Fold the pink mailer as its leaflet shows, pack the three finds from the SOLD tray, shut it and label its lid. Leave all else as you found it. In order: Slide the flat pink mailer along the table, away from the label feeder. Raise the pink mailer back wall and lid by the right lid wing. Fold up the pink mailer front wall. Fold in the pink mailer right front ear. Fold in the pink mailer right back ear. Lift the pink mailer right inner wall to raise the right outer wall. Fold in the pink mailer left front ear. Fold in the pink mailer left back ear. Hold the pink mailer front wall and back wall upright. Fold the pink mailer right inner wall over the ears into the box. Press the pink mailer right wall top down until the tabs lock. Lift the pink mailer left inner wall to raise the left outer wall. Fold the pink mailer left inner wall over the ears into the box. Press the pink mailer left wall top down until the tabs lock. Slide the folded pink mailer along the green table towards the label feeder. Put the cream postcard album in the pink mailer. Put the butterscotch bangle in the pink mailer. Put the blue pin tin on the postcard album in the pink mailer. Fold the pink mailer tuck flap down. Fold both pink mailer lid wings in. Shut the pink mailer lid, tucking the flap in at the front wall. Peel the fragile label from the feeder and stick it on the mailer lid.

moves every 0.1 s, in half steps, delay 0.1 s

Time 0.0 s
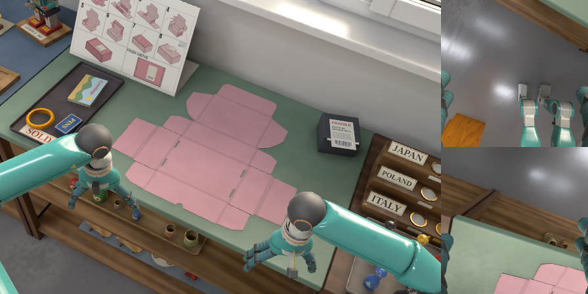C549 R558732362500600501400500505126t500425646i512574647m488574647e623691331 L454736398501600500600499495126t500575645i512426647m488426647e395692354

hold
R500494500e499506507 L500494500e498508506
R500480500e499510517 L501480498e499514512
R498464499e497506523 L501464498e502512517
R500452497e495500526 L500450500e505506517
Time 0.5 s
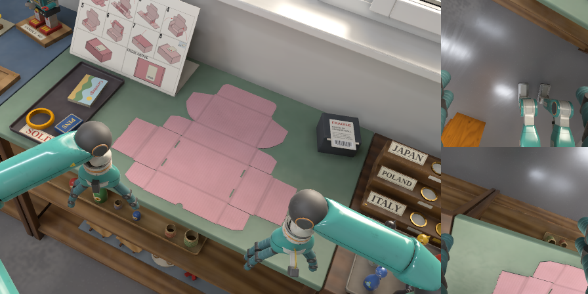C549 R558728362500600501400500505126t500425646i512574647m488574647e623692334 L454732398501600501600499495126t500575645i512426647m488426647e395694357

R501452498e494494521 L500450500e507496513
R500464500500500500500e496490515 L500464500502500501500e505492509
R499464502e493488515 L500464500e507490508
R499464502e493488515 L500466500500500500500e507488508
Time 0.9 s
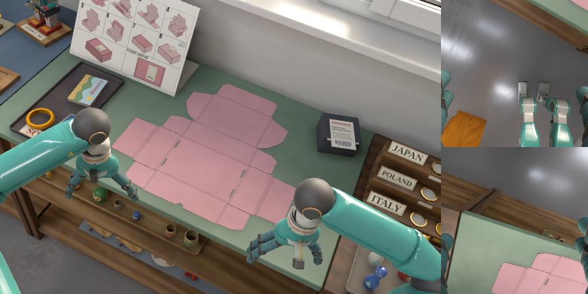C549 R558719361500600501400500505126t500425646i512574647m488574647e622691337 L454723398500600501600500495126t500575645i512426647m488426647e396693358

R500470500e493492515 L499470502e507490508
R500478503e494496513 L500478503e507494508
Re494508513 Le505508509
L500502500
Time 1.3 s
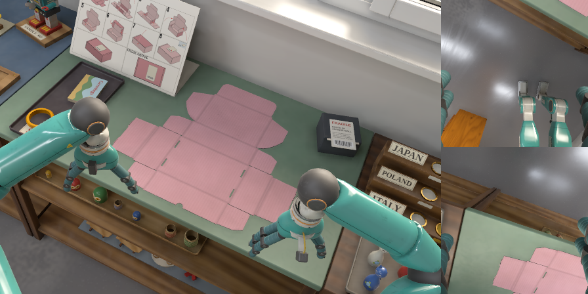C549 R558713362500600501400500505126t500425646i512574647m488574647e621689340 L454717398501600501600499495126t500575645i512426647m488426647e397691360

hold
hold
L500498500498500499500
hold
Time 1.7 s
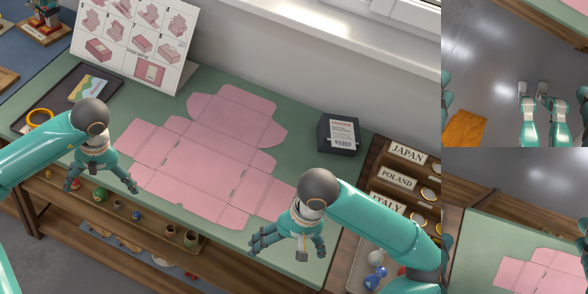C549 R558713362500600501400500505126t500425646i512574647m488574647e620690341 L454717398501600501600499495126t500575645i512426647m488426647e398692361

L500500500500500500500 B502503498
B505507493
B508512489
B512516485
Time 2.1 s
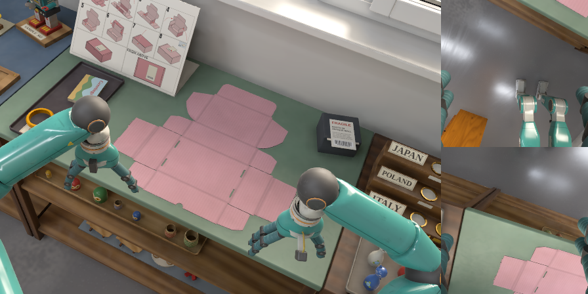C549 R557713363500600501400500507126t500425646i512574647m488574647e619690341 L454717401501600501600499494126t500575645i512426647m488426647e397692365

B515520481
B518524477
B520528474
L499500502 B522530472
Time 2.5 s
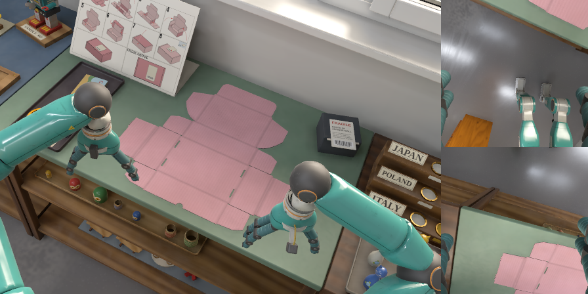C549 R553713367500600501401500514126t500425646i512574647m488574647e614690341 L453717412501600500599499487126t500575645i512426647m488426647e394692379

B524533469
B525534468
B526536466
B527536466
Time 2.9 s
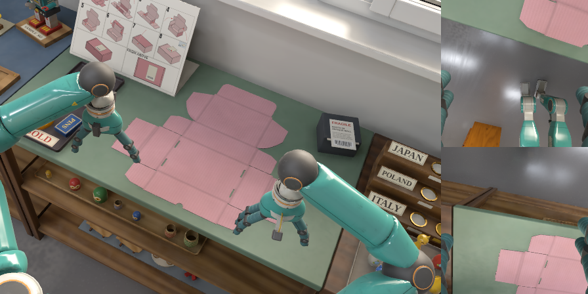C549 R549713372500600501402500522126t500425646i512574647m488574647e608690341 L453717425501600500598499479126t500575645i512426647m488426647e392692395

B527536466
B527536466
B526535466
B525533468
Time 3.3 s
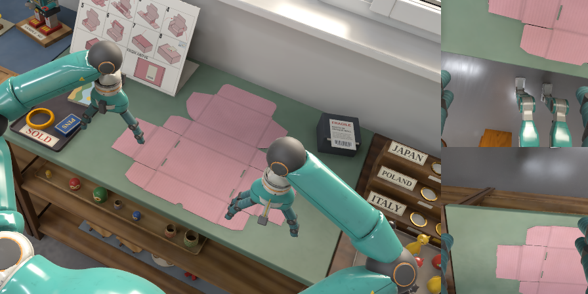C549 R545713379500600501405500532126t500425646i512574647m488574647e600690342 L455717442501600500595499468126t500575645i512426647m488426647e390692419

B523531471
B521529473
B519526476
B516522479
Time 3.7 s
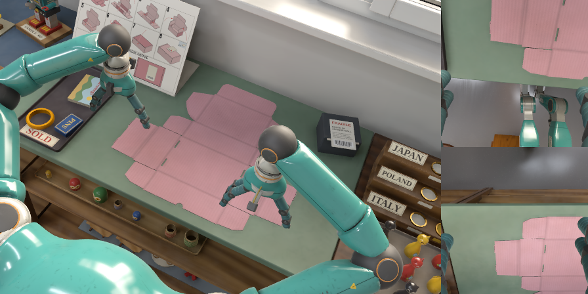C549 R542713386501600501408500540126t500425646i512574647m488574647e594690344 L458718457501600500592499460126t500575645i512426647m488426647e392692439

B513518483
B510514487
B506509492
B503504496
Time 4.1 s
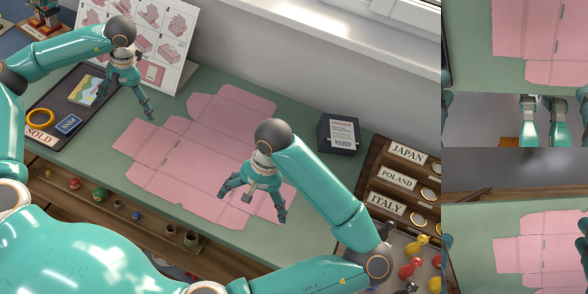C549 R540713390501600501411500545126t500425646i512574647m488574647e589690346 L460718465501600500590499456126t500575645i512426647m488426647e393692453

hold
hold
hold
hold
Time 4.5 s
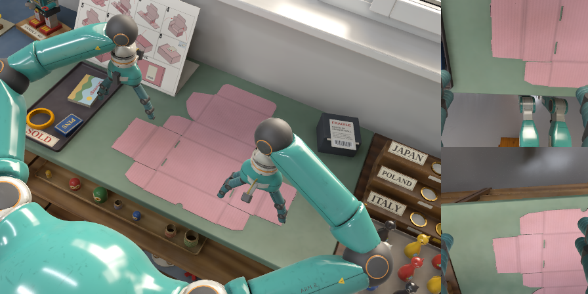C549 R540713389501600501411500545126t500425646i512574647m488574647e589690346 L460717464501600500590499456126t500575645i512426647m488426647e393692453

hold
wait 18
L501502498
L502504494496502499500
L506510489492504497500
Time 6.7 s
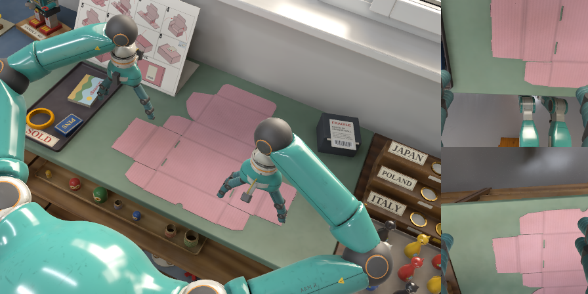C549 R540713390501600501411500545126t500425646i512574647m488574647e589690346 L460718464501600499589498455126t500575645i512426647m488426647e393693453

L508514483488506496500
L511516476484506495500
L514520470481508492500
L516524464478508493500
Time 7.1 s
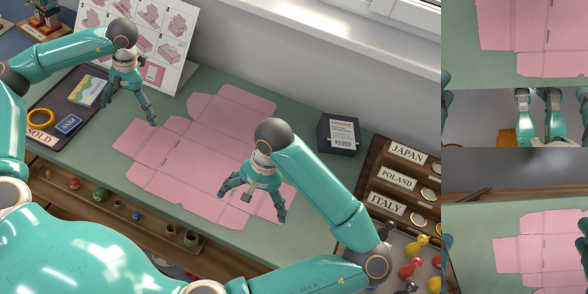C549 R540713390501600501411500545126t500425646i512574647m488574647e589690346 L462721460504599489587491452126t500575645i512426647m488426647e393695453

L516522457473510492500
L518522451469510488500
L519522446464510487500e496526502
L519518441460510486500e496530502
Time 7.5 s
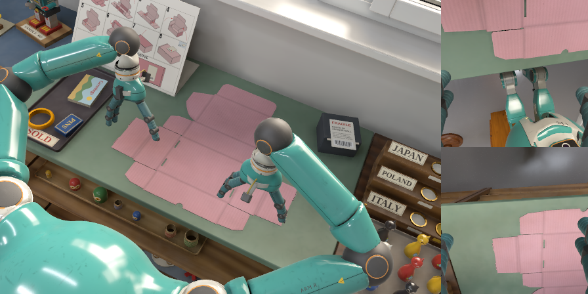C549 R540713390501600501411500545126t500425646i512574647m488574647e589690346 L467726448511593465582472450126t500575645i512426647m488426647e393701454

L520510436457510484500e494532501
L519504434454508481500
L518496432449506480500
L516490434444504481500
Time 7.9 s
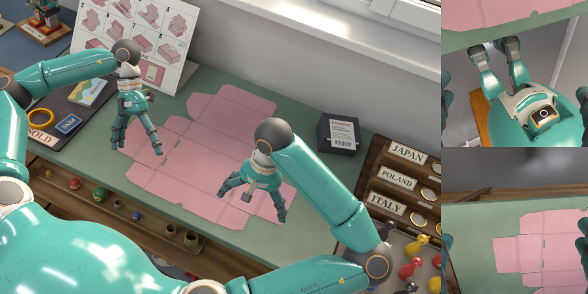C549 R540713390501600501411500545126t500425646i512574647m488574647e589690345 L471727432518573434573445459126t500575645i512426647m488426647e392710454

L516478438441500481500e488548496
L514466447438498479500e485546493
L512456456435496479500e485550490
L514448470432492479500e484554488
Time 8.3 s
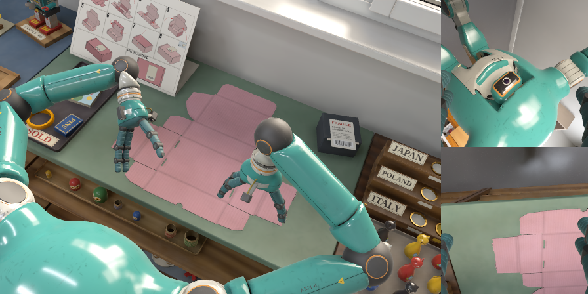C549 R540713390501600501411500545126t500425646i512574647m488574647e589690346 L474720421526539412565425486126t500575645i512426647m488426647e390718453

L517442488429486480500e481556485
L524436511426476480500e478554483
L539434538431462481500e475548480
L552446557444452487500e475534483
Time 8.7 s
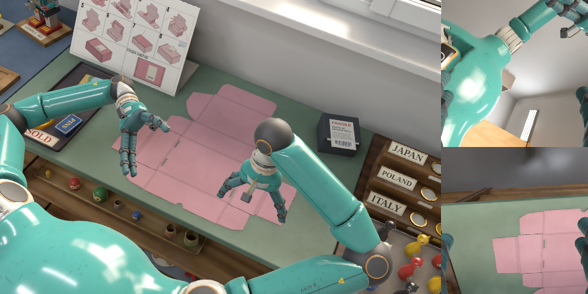C549 R540713390501600501411500545126t500425646i512574647m488574647e589690346 L479706421541485410551422536126t500575645i512426647m488426647e386729450

L558462569458448492500e477520487
L559478577467446500500e482512491
L557488583472444503500e483506492
L553498588471446510500e485504493
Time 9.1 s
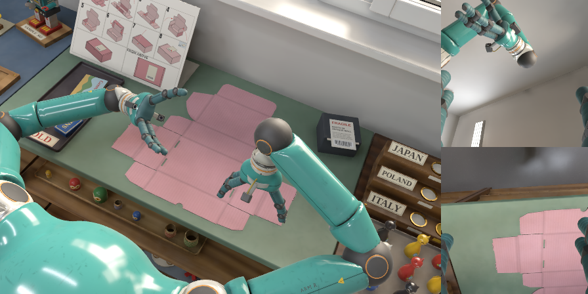C549 R540713390501600501411500545126t500425646i512574647m488574647e589690346 L492697437569460440526437573126t500575645i512426647m488426647e382734448

L549504587466450517500e491500495
L550506582455458521500e497496500
L554510568443470527500e508488506
L558516546432484531500e520480513
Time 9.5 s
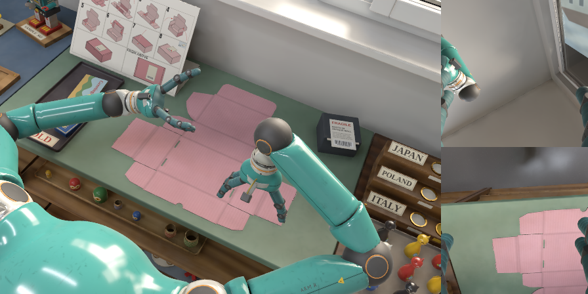C549 R540713390501600501411500545126t500425646i512574647m488574647e589690346 L503698456589459480505464593126t500575645i512426647m488426647e380734447

L559522522426494533500e523474516
L558536500426500536500e528472517
L554550487427504541500
L549568480430502549500
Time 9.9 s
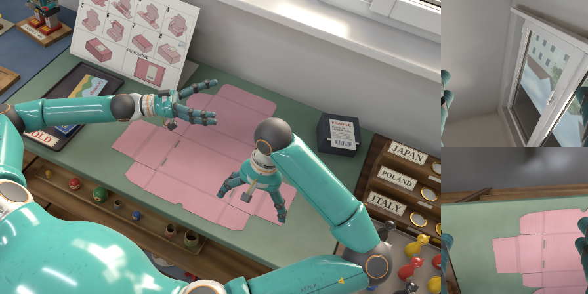C549 R540713390501600501411500545126t500425646i512574647m488574647e589690346 L517705460598479500504518598126t500575645i512426647m488426647e385729450

L540580485438498556500
L524584499451492558500e532458515
L508580519464488558500e531464512
L497574533475484557500e533468510
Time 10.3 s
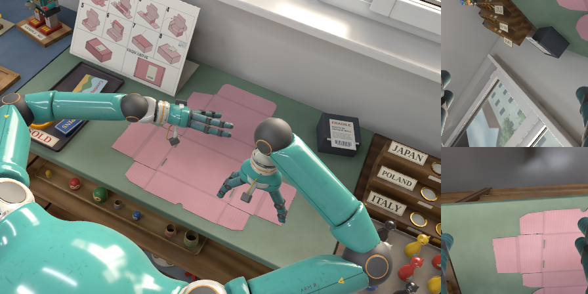C549 R540713390501600501411500545126t500425646i512574647m488574647e589690346 L524723458598521504485556582126t500575645i512426647m488426647e392722453

L488564541483482553500e534468509
L477554543488482551500e528470507
L468544541489484550500e531466506
L463536534487484548500e529468505
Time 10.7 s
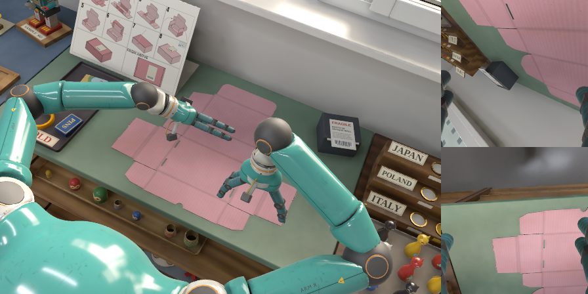C549 R540713390501600501411500545126t500425646i512574647m488574647e589690346 L520738467581558510453553570126t500575645i512426647m488426647e398715455

L459528526488484547500e528470504
L454520520488486544500
L452512516488488541500
L453506511490488538500
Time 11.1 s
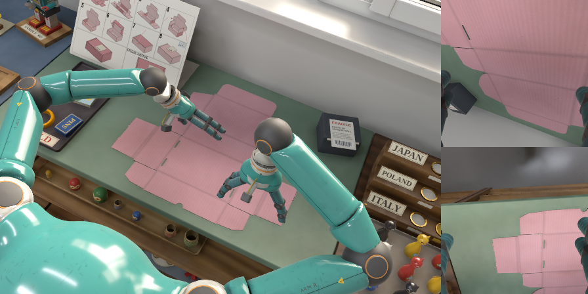C549 R540713390501600501411500545126t500425646i512574647m488574647e589690346 L509744473552585511428537559126t500575645i512426647m488426647e405707456

L454500507491490537500
L453494504491490534500
L454490500491492531500
L458488498490494528500
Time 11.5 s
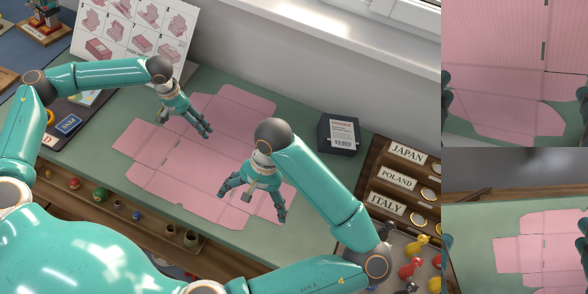C549 R540713390501600501411500545126t500425646i512574647m488574647e589690346 L498743474529595508417521551126t500575645i512426647m488426647e409701456

L461486497492494527500
L465484496493494525500
L470484496494494521500
L472486496495496516500
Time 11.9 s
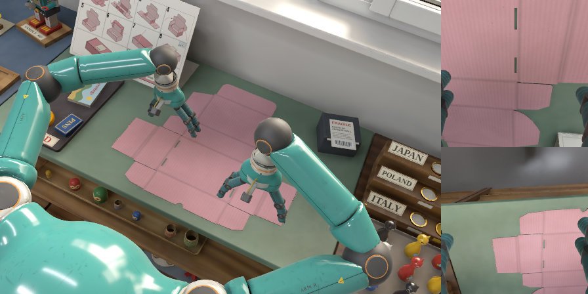C549 R540713390501600501411500545126t500425646i512574647m488574647e589690346 L490740473511599503412508546126t500575645i512426647m488426647e412697455

L477486497496496515500
L482488496496498512500
L487490497497498510500
L491494498
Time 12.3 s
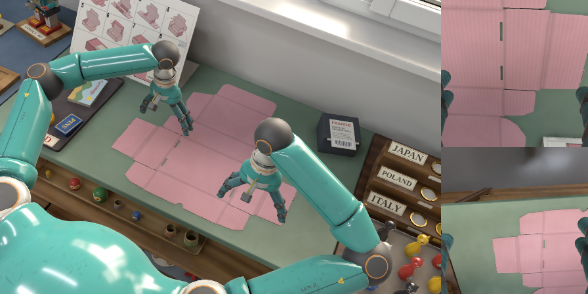C549 R540713390501600501411500545126t500425646i512574647m488574647e589690346 L485738472503600501411502545126t500575645i512426647m488426647e413695455

L496496499499500504500
L497500500499500502500
L500500500
hold
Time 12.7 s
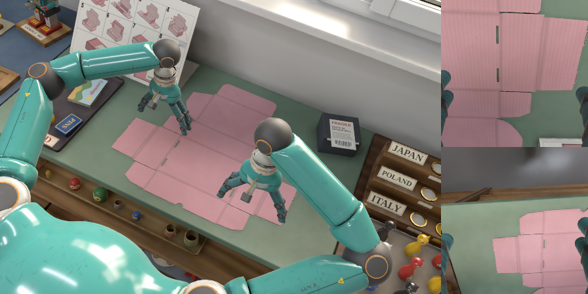C549 R540713390501600501411500545126t500425646i512574647m488574647e589690346 L484737472500600500410500544126t500575645i512426647m488426647e413695455

hold
R507516539500528500500e495488506
R516532579500558500500e489478517
R520536597500570500500e485474526
R521536596500570500500e483488538
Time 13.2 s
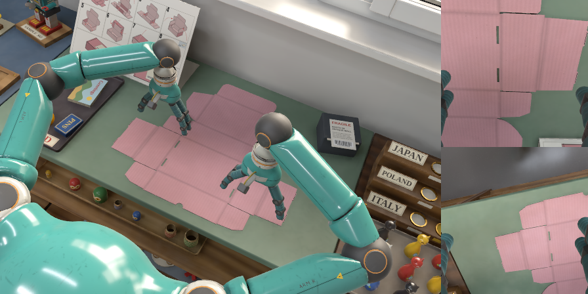C549 R542717398501600500422500562126t500425646i512574647m488574647e588688347 L484737472500600500410500544126t500575645i512426647m488426647e413695455

R521536596500570500500e480504551
R520538595501568498500e479510552
R518538596501570498500
R518536596503570500500
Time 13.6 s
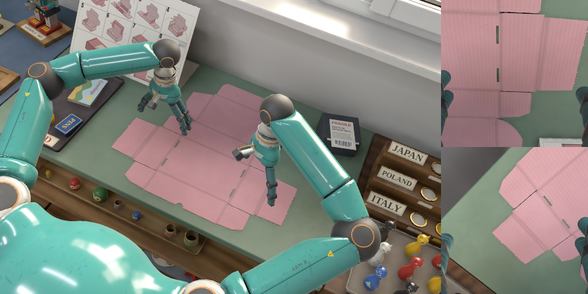C549 R547726421500600499469501595126t500425646i512574647m488574647e582688361 L485737472500600500410500544126t500575645i512426647m488426647e413695455

R518538596503570500500
R520538595500570500500
R518538596500570500500
R517534588501564498500
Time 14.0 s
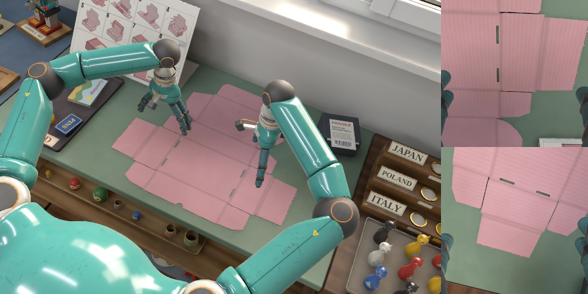C549 R552733441499600499521501598126t500425646i512574647m488574647e574692375 L485737472500600500410500544126t500575645i512426647m488426647e413695455

R511522554501540498500
R504508521
R500500503503502500500
hold
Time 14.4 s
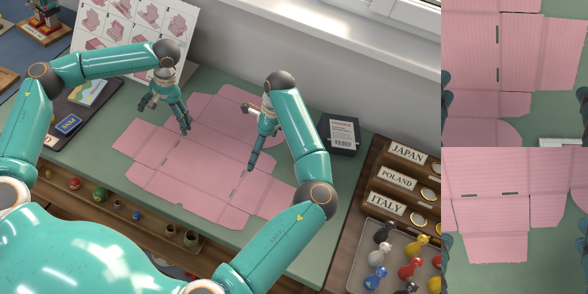C549 R554737451500600499544501590126t500425646i512574647m488574647e570693380 L484737472500600500410500544126t500575645i512426647m488426647e413695455

hold
R499546504e504514501 L496548499
R497592508 L493594499
R495612506 L490612500
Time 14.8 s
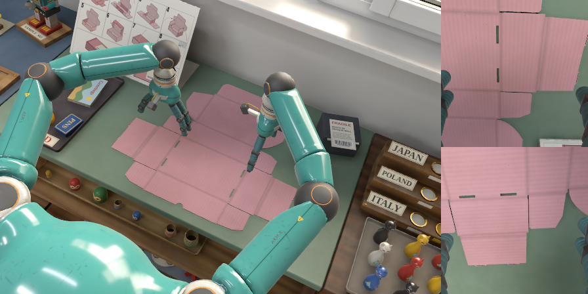C549 R554741451500600500544500590126t500425646i512574647m488574647e570694379 L484741472500600500410500544126t500575645i512426647m488426647e413697455

R495604506 L493602499
R498576503 L495574496
R499544502 L500542497
R500526500 L500526500
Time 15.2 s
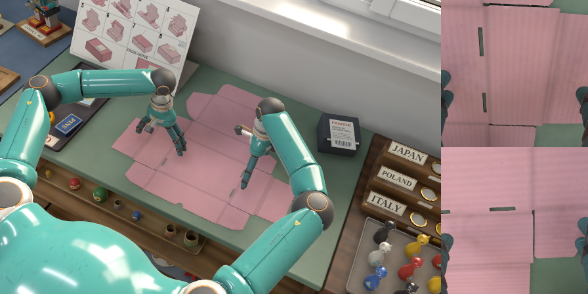C549 R553763452500600500544500590126t500425646i512574647m488574647e571706380 L483763472500600500410500544126t500575645i512426647m488426647e410708456

R500520500 L500522500
R500512500
L500504500
hold
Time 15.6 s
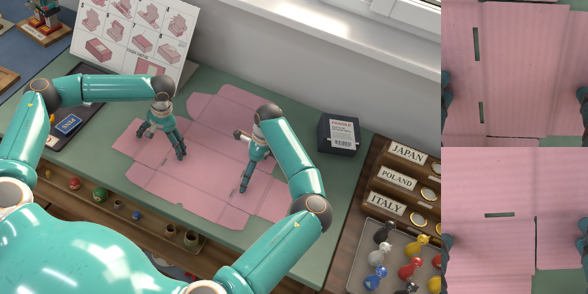C549 R553766452500600500544500590126t500425646i512574647m488574647e571707380 L483766472500600500410500544126t500575645i512426646m488426646e409709456

hold
R500510500
R500514500
R500514500
hold
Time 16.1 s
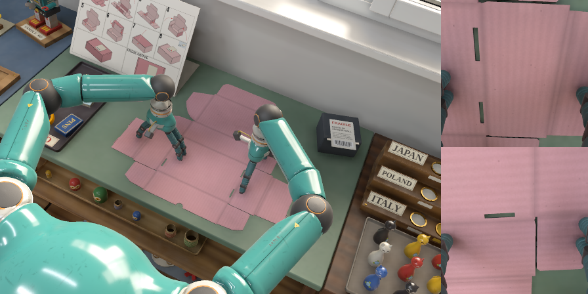C549 R553767452500600501544499590126t500424645i512574646m488574646e571708380 L483766472501600500410501544126t500575645i512426646m488426646e409709456

hold
R495510491 L493506492
R486508479e509496489 L488508480e484494500
R477508464e518494481 L477508464t500499500
R469508452i500498501m500497501 L469508452
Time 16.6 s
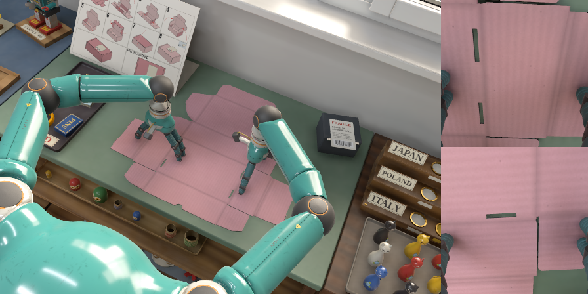C549 R552767451500600500544499590126t500426646i512576646m488576646e572707379 L482766470501600500410501544126t500576645i512426646m488426646e408709456

R462508442499502502500i500497501 L462508442t500499501
R460508435 L460506438i500501501m500501501
R460508435i500496502m500496502 L460506438t500498501i500502501
R462508439i500496502m500496502 L460506441499502502500m500502501
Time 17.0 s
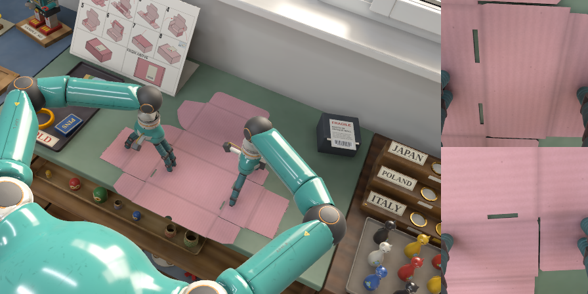C549 R545767439500600501545499590126t500425646i512576646m488576646e578706372 L475766459501600501410501544126t500576645i512425646m488425646e399708456

R467508448i500496502 L466508450
R475508457m500495502e508494486 L474508459498502503500e480494497
R484508472497502500500t500499500i500495502 L484506475
R493508487m500495502 L491506488
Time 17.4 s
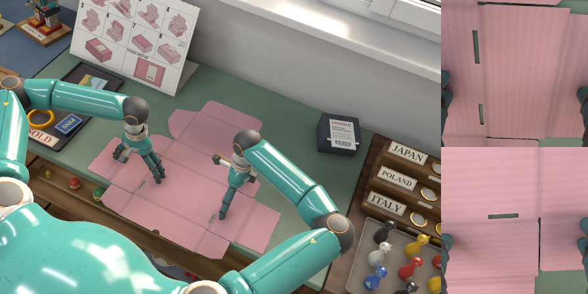C549 R537767428500600501545499589126t500425645i512575646m488575646e581705367 L467766448501600501411500545126t500576645i512425646m488425647e392707454

Rm500495502
hold
Rm500494502 Lt500497501i500503501m500503501
hold
Ri500495502
R498508496i500495501
R498504496 L498502499
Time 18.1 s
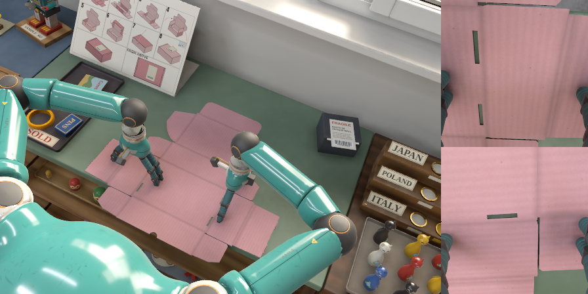C549 R537767427500600501545499589126t500424646i512574647m488574646e581705367 L467766448501600500411500545126t500575645i512425646m488425646e392707454

R498484496 L498484499
R502464501499504502500t500505500i500493501m500493501 L503464505503502500500i500503501m500504501
R515458517503524502500t500513500i500489500m500489500 L528466530511502493500t500500501i500501500m500501500
R526468531505546504500i500490499m500491499 L555482556520502488500t500502500i500499500m500499500
